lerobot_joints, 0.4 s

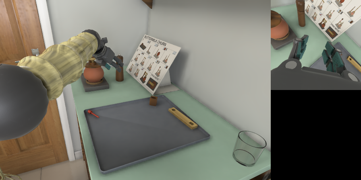R joints 136 65 55 119 80 49 41, 769 -298 217, 70 23 -68, 31 -95 0, 57. Torso joints 638. Base. Camera 235 -982 521, 63 62 -46, 71 -70 3
{"j1.pos": 136.1, "j2.pos": 64.9, "j3.pos": 54.6, "j4.pos": 118.6, "j5.pos": 80.3, "j6.pos": 48.5, "j7.pos": 41.4, "grip.pos": 50, "t1.pos": 638.4, "forward.pos": 0.0, "left.pos": 0.0, "turn_left.pos": 0.0}

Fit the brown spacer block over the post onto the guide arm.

{"j1.pos": 132.7, "j2.pos": 69.5, "j3.pos": 52.7, "j4.pos": 110.2, "j5.pos": 88.5, "j6.pos": 42.1, "j7.pos": 21.2, "grip.pos": 51, "t1.pos": 638.4, "forward.pos": 0.0, "left.pos": 0.0, "turn_left.pos": 0.0}
